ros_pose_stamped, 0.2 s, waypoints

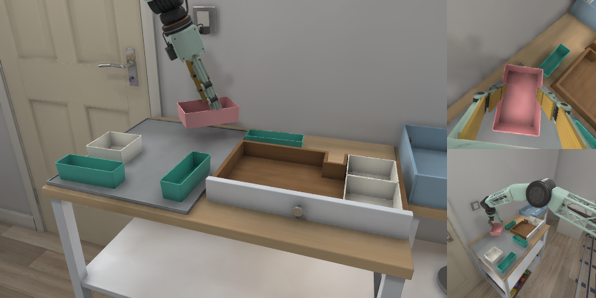R 1173 -21 148, 23 -29 -93, -78 -63 0, 94. Base. Camera 147 -441 493, 85 31 -43, 34 -94 -1
pose: {position: {x: 1.1726, y: -0.0210, z: 0.1476}, orientation: {x: 0.886, y: -0.425, z: 0.168, w: 0.081}}
gripper: {position: 0.0938}
base: {forward: 0.0000, left: 0.0000, turn_left: 0.000}

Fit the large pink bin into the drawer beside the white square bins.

pose: {position: {x: 1.1466, y: -0.0643, z: 0.1606}, orientation: {x: 0.906, y: -0.382, z: 0.168, w: 0.070}}
base: {forward: 0.0000, left: -0.0001, turn_left: 0.000}
